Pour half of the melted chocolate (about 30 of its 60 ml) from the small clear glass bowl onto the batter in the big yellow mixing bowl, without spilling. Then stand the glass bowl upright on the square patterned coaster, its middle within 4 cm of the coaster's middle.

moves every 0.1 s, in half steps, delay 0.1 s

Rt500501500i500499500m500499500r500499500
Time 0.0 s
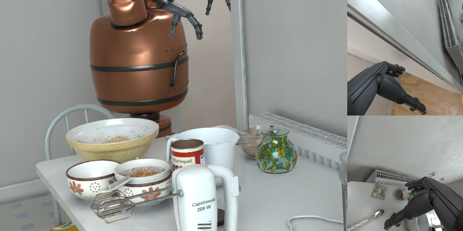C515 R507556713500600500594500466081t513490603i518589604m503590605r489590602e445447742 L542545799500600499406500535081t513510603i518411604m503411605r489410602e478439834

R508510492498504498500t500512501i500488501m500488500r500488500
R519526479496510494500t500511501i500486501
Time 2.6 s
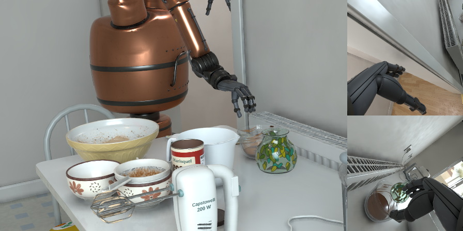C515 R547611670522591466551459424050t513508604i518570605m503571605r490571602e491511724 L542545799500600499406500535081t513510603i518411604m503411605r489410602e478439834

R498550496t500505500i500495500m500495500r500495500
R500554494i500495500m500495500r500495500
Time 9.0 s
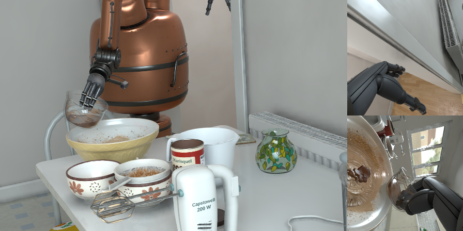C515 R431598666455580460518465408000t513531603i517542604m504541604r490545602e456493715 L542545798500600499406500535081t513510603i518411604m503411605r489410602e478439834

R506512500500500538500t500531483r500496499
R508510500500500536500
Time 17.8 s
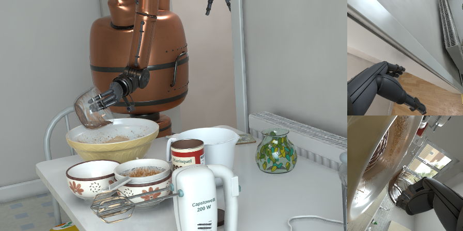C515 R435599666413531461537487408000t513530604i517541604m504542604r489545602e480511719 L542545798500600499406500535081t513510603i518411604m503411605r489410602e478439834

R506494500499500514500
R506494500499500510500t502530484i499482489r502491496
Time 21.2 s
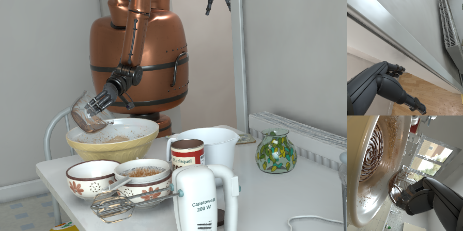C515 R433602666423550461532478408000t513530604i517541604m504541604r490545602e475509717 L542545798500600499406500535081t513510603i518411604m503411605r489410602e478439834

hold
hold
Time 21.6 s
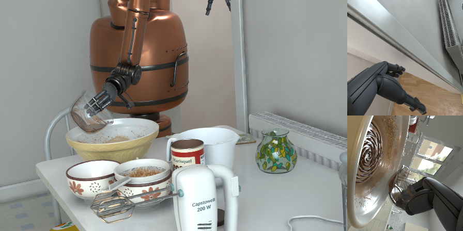C515 R433602666424551461532477408000t513530604i517541604m504541604r490545602e474508717 L542545798500600499406500535081t513510603i518411604m503411605r489410602e478439834

hold
hold
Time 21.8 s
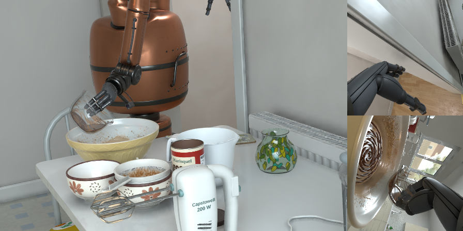C515 R433602666424551461532477408000t513530604i517541604m504541604r490545602e474508717 L542545798500600499406500535081t513510603i518411604m503411605r489410602e478439834

hold
hold
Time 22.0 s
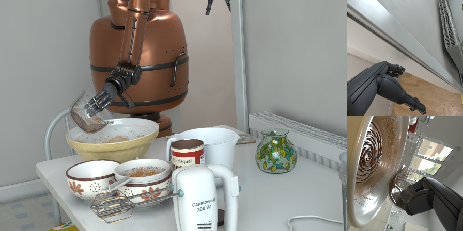C515 R433602666424551461532477408000t513530604i517541604m504541604r490545602e474508717 L542545798500600499406500535081t513510603i518411604m503411605r489410602e478439834

hold
hold
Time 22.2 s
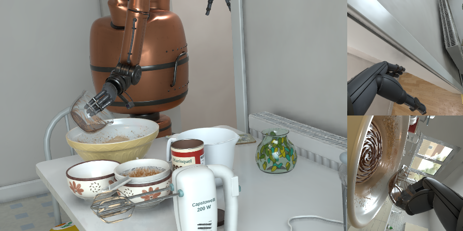C515 R433602666423551461532477408000t513530604i517541604m504541604r490545602e474508717 L542545798500600499406500535081t513510603i518411604m503411605r489410602e478439834

hold
R498492502498500492500e482488495
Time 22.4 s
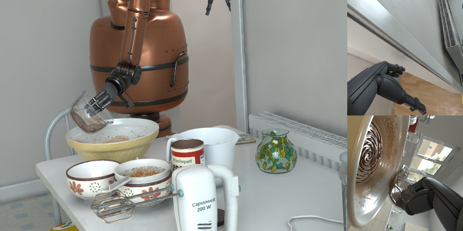C515 R433602666423551461532477408000t513530604i517541604m504541604r490545602e474508717 L542545798500600499406500535081t513510603i518411604m503411605r489410602e478439834

R496488502499500482500e476472495
R496484502497500476500
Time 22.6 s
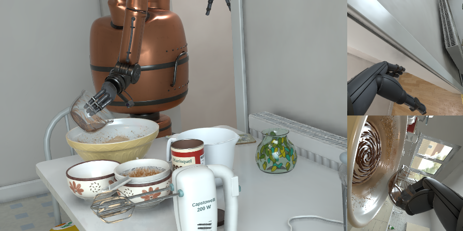C515 R433601666426554461531476408000t513530604i517541604m504541604r490545602e473507716 L542545798500600499406500535081t513510603i518411604m503411605r489410602e478439834

R494482502498500470500
R492478502498498466500
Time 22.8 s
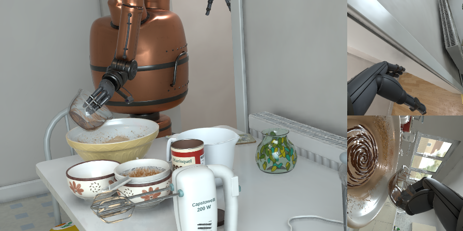C515 R432600666431561461528473408000t513530604i517541604m504541604r490545602e470503716 L542545798500600499406500535081t513510603i518411604m503411605r489410602e478439834

R492478502498498464500
R494480502498500462500
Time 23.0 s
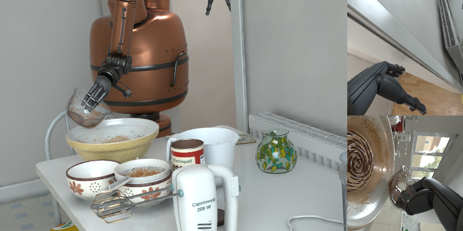C515 R432598666440570460525469408000t513530604i517541604m504541604r490545602e466499715 L542545798500600499406500535081t513510603i518411604m503411605r489410602e478439834

R496480502498500462500
R498482502498500462500
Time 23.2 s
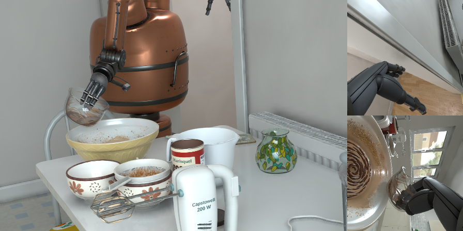C515 R432597666451578460520465408000t513530604i517541604m504541604r490544602e462494715 L542545798500600499406500535081t513510603i518411604m503411605r489410602e478439834

R500484500498500462500
R502484500498498464500
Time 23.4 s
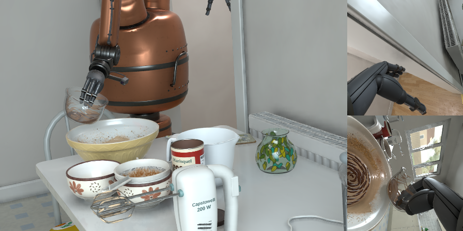C515 R432595666463584460514463408000t513530604i517541604m504541604r490544602e457491715 L542545798500600499406500535081t513510603i518411604m503411605r489410602e478439834

R510486507498498464500
R537490518498492468500
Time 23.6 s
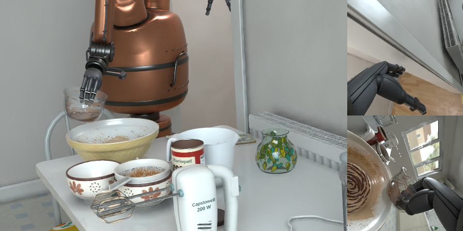C515 R433594666475588460510461408000t514530604i517542604m504541604r490544602e452488716 L542545798500600499406500535081t513510603i518411604m503411605r489410602e478439834

R568492530499484476500
R588496537501478486500t500530484m500492496r501495497
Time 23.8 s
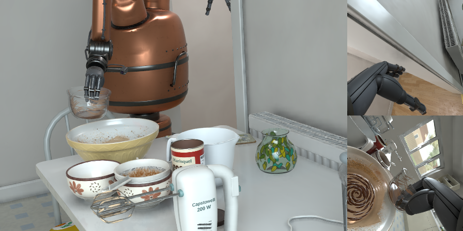C515 R438593669487590459508460409000t514530604i517542604m504541604r490542602e449486716 L542545798500600499406500535081t513510603i518411604m503411605r489410602e478439834

R596498540500476492500e520494501
R598500542500476494500e524498499
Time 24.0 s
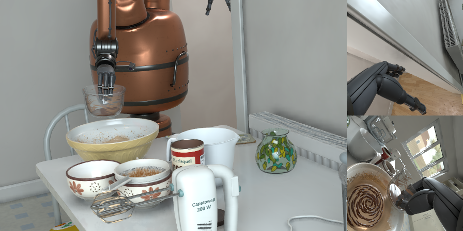C515 R449593673494591459515460409000t514530604i517542604m504541604r490543601e451485717 L542545798500600499406500535081t513510603i518411604m503411605r489410602e478439834

R598500542500476496500r500496498e530500500
R598500542500476496500e536502502
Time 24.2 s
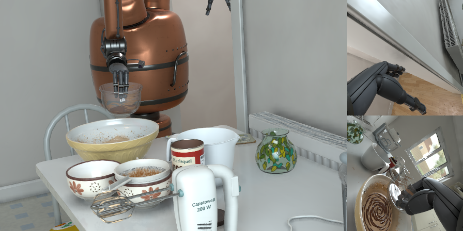C515 R460593678500591459522460411000t514530604i517542604m504540604r490543601e453485717 L542545798500600499406500535081t513510603i518411604m503411605r489410602e478439834

R598500544500478494500
R598500544500478494500
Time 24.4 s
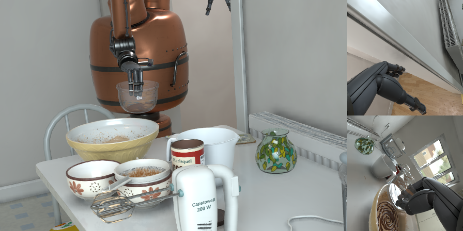C515 R470593682505591460529460413000t514530604i517542604m504540604r490543602e457485717 L542545798500600499406500535081t513510603i518411604m503411605r489410602e478439834

R596500542500476494500
R596502542502476496500
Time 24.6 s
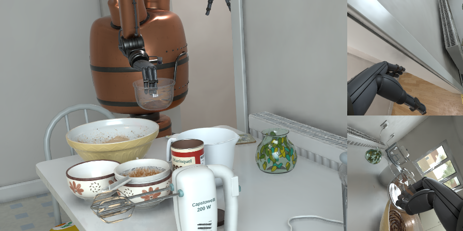C515 R481593687510591461535460415000t514530604i517542604m504540604r490543602e462486717 L542545798500600499406500535081t513510603i518411604m503411605r489410602e478439834

R598500542500476496500
R596504542500478494500
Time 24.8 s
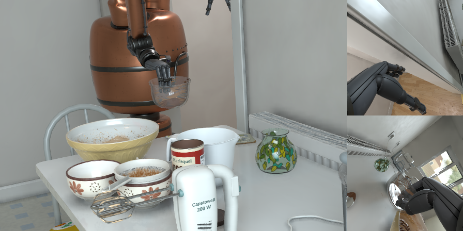C515 R492594692515592463542460419000t514530604i517542604m504540604r490543602e466486718 L542545798500600499406500535081t513510603i518411604m503411605r489410602e478439834

R594512540500478494500
R590528537500482496500
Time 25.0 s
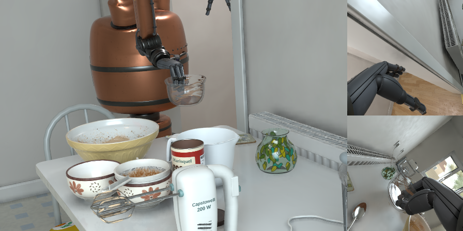C515 R503595697520591465548460422000t514530604i517542604m504540604r490543602e471488719 L542545798500600499406500535081t513510603i518411604m503411605r489410602e478439834

R586546535500486498500
R580558533500488500500
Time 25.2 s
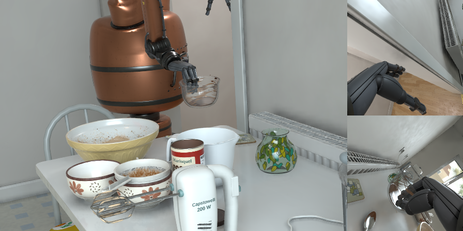C515 R513599701523591467553459425000t514530604i517542604m504540604r490543602e476491719 L542545798500600499406500535081t513510603i518411604m503411605r489410602e478439834

R574564532500490500500
R568568530498490500500
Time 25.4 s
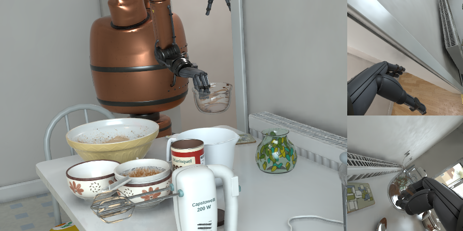C515 R521606705525592468556460428000t514530604i517542604m504540604r490543602e482498720 L542545798500600499406500535081t513510603i518411604m503411605r489410602e478439834

R559568525498492498500t499530484i498480488m500492495
R543564519500494498500
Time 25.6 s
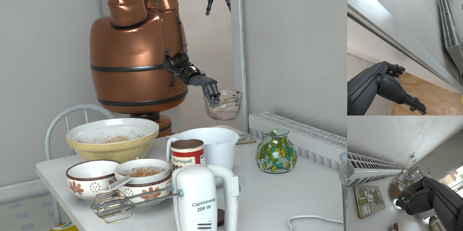C515 R529614708526591468558459430000t514530604i517542604m504540604r490543602e488506722 L542545798500600499406500535081t513510603i518411604m503411605r489410602e478439834

R529562514500496500500m500491494
R514554507m498489492
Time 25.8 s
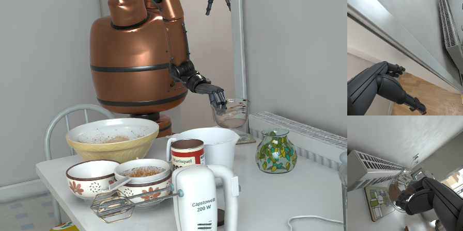C515 R533621710527591469559459431000t514530604i518542604m506540604r490543602e491514724 L542545798500600499406500535081t513510603i518411604m503411605r489410602e478439834

R502544502m499490493
R498528500m501494496
